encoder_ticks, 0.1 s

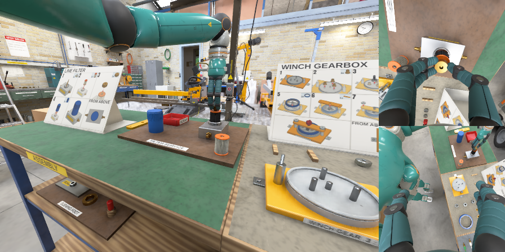R joints 100 55 -18 91 -55 110 -106, 366 -109 467, -10 62 -78, 99 17 1, 126, tips 0 -75 146, 12 74 147, -12 74 147. L joints 83 59 -53 59 -98 99 45, 593 370 122, 0 -1 -100, 88 47 0, 16, tips 0 18 145, 12 -15 146, -12 -16 146. Torso joints 469. Base. Head 46 17. Camera 173 67 204, 66 69 -30, 72 -70 0
3191,2674,1842,3084,1425,3296,839,126,0,-75,146,12,74,147,-12,74,147,2998,2717,1448,2720,932,3175,2557,16,0,18,145,12,-15,146,-12,-16,146,469,0,0,2048,2570,2246

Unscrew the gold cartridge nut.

3189,2674,1841,3085,1425,3295,839,126,0,-75,146,12,74,147,-12,74,147,2979,2711,1485,2729,906,3189,2906,2,0,-4,135,12,-1,140,-12,0,140,470,0,0,2048,2569,2245
